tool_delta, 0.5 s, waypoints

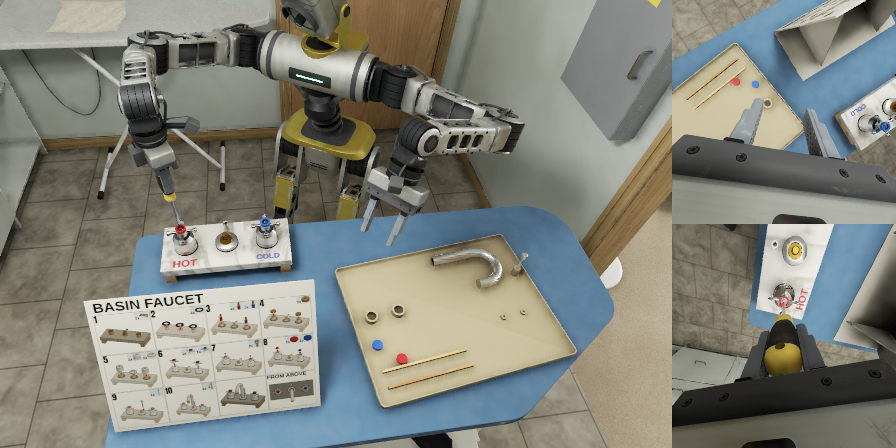R -334 750 735, 0 100 0, 58 0 -81, 31. L 122 744 607, -28 88 -39, -82 0 58, 50. Base. Camera 1040, 4 76 64, 100 -5 0

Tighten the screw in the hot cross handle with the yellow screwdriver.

R500502504500499411490 L500500500 B500500500
